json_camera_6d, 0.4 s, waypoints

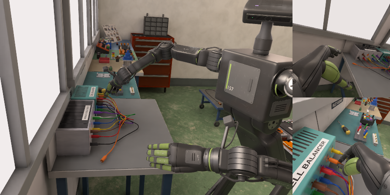R -241 -7 1424, -51 82 26, -13 -37 92, 0, tips 15 40 124, 17 54 125, 7 43 71, -10 40 63, -21 39 57. L 66 163 730, -38 20 91, 92 18 34, 96, tips 15 12 123, 21 -106 124, 4 -106 125, -13 -107 122, -28 -104 102. Base. Camera 602, 6 -93 -36
{"right": {"position": [-0.241, -0.007, 1.424], "rotation": [-0.852, -0.436, -0.288, -0.125, -0.365, 0.922], "gripper": 0.000, "thumb": [0.015, 0.040, 0.124], "index": [0.017, 0.054, 0.125], "middle": [0.007, 0.043, 0.071], "ring": [-0.010, 0.040, 0.063], "little": [-0.021, 0.039, 0.057]}, "left": {"position": [0.066, 0.163, 0.730], "rotation": [0.094, -0.964, 0.247, 0.922, 0.178, 0.343], "gripper": 0.096, "thumb": [0.015, 0.012, 0.123], "index": [0.021, -0.106, 0.124], "middle": [0.004, -0.106, 0.125], "ring": [-0.013, -0.107, 0.122], "little": [-0.028, -0.104, 0.102]}, "base": [0.000, 0.000, 0.000]}

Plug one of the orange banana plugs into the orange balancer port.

{"right": {"position": [-0.248, -0.008, 1.419], "rotation": [-0.852, -0.436, -0.291, -0.128, -0.365, 0.922], "gripper": 0.000, "thumb": [0.019, 0.066, 0.111], "index": [0.022, 0.027, 0.111], "middle": [0.007, 0.043, 0.067], "ring": [-0.010, 0.040, 0.060], "little": [-0.020, 0.040, 0.054]}, "left": {"position": [0.066, 0.163, 0.730], "rotation": [0.094, -0.965, 0.246, 0.922, 0.177, 0.343], "gripper": 0.096, "thumb": [0.015, 0.012, 0.123], "index": [0.021, -0.106, 0.124], "middle": [0.004, -0.106, 0.125], "ring": [-0.013, -0.107, 0.122], "little": [-0.028, -0.104, 0.102]}, "base": [0.000, 0.000, 0.000]}
